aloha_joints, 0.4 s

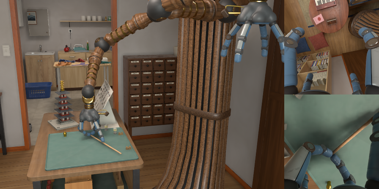R joints 70 64 -131 92 57 -55 45, 505 -401 23, 0 0 -100, 100 -6 0, 0, tips 0 -10 163, 139 0 164, 0 10 163, -135 0 166. L joints -15 89 74 118 -96 -105 -13, 472 564 607, 0 0 -100, 0 -100 0, 195, tips 0 110 179, 110 0 179, 0 -110 179, -110 0 179. Torso joints 600. Base. Camera 1467 984 721, -69 -67 -25, -70 72 1
[-0.266, 1.546, 1.285, 2.052, -1.684, -1.832, -0.227, 1.00, 0.000, 0.110, 0.179, 0.110, 0.000, 0.179, 0.000, -0.110, 0.179, -0.110, 0.000, 0.179, 1.230, 1.120, -2.282, 1.606, 0.987, -0.955, 0.792, 0.00, 0.000, -0.010, 0.163, 0.139, 0.000, 0.164, 0.000, 0.010, 0.163, -0.135, 0.000, 0.166, 0.600, 0.000, 0.000, 0.000]

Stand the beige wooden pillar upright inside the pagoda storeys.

[-0.266, 1.545, 1.286, 2.052, -1.683, -1.832, -0.227, 1.00, 0.000, 0.110, 0.179, 0.110, 0.000, 0.179, 0.000, -0.110, 0.179, -0.110, 0.000, 0.179, 1.246, 1.214, -2.240, 1.783, 1.011, -1.050, 0.872, 0.00, 0.000, -0.002, 0.156, 0.133, 0.000, 0.168, 0.001, -0.002, 0.154, -0.133, 0.000, 0.168, 0.601, 0.000, 0.000, 0.000]
